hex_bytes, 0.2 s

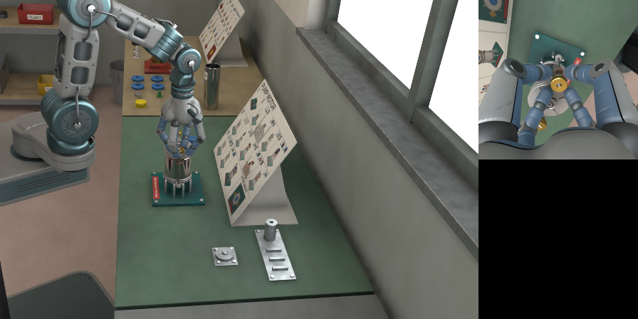R -103 743 1317, -1 100 0, -96 -1 26, 33, tips 0 -26 157, 26 0 157, 0 26 158, -26 0 158. Base. Camera 919, 4 50 86, 100 -8 0

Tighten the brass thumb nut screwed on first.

800800800800800800DB18008418007BE8008008007C880383B8007FF800800800
